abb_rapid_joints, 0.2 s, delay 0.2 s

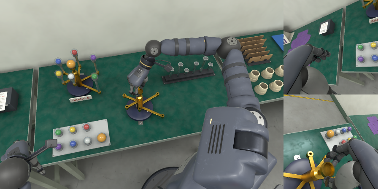R joints 99 45 -98 96 124 -62 -51, 503 -113 182, 0 0 -100, -8 100 0, 23, tips 10 26 124, 26 64 126, 6 64 125, -10 42 56, -22 42 51. L joints 61 73 -25 115 76 -97 31, 473 382 311, 0 0 -100, -100 0 0, 96, tips 15 12 123, 21 -106 124, 4 -106 125, -13 -107 122, -28 -104 102. Torso joints 649. Base. Camera 98 242 1008, 39 -36 -85, -67 -74 1
T_ROB_R: MoveAbsJ [99.1,45.0,-97.9,96.3,124.4,-62.2,-51.2], vmax, fine, tool0;
T_ROB_R: g_MoveTo 23.5;
T_ROB_R: Set_thumb [9.8,25.8,123.8];
T_ROB_R: Set_index [26.2,64.1,125.6];
T_ROB_R: Set_middle [6.0,64.4,124.7];
T_ROB_R: Set_ring [-9.8,42.0,56.3];
T_ROB_R: Set_little [-21.9,42.0,51.1];
T_ROB_L: MoveAbsJ [61.1,73.3,-24.6,114.9,76.4,-96.8,31.0], vmax, fine, tool0;
T_ROB_L: g_MoveTo 96.0;
T_ROB_L: Set_thumb [15.1,12.0,123.1];
T_ROB_L: Set_index [21.1,-105.7,124.2];
T_ROB_L: Set_middle [4.0,-106.2,125.3];
T_ROB_L: Set_ring [-12.5,-106.9,121.5];
T_ROB_L: Set_little [-28.1,-104.4,102.2];
Set_torso [649.2];
Set_base [0.0,0.0,0.0];

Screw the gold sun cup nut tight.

T_ROB_R: MoveAbsJ [100.9,47.4,-99.7,100.9,119.6,-56.4,-39.3], vmax, fine, tool0;
T_ROB_R: g_MoveTo 8.7;
T_ROB_R: Set_thumb [21.5,59.2,111.3];
T_ROB_R: Set_index [21.2,45.1,118.5];
T_ROB_R: Set_middle [5.5,49.8,118.5];
T_ROB_R: Set_ring [-10.7,43.4,56.0];
T_ROB_R: Set_little [-21.6,41.9,51.1];
T_ROB_L: MoveAbsJ [61.2,73.3,-24.6,114.9,76.4,-96.8,31.1], vmax, fine, tool0;
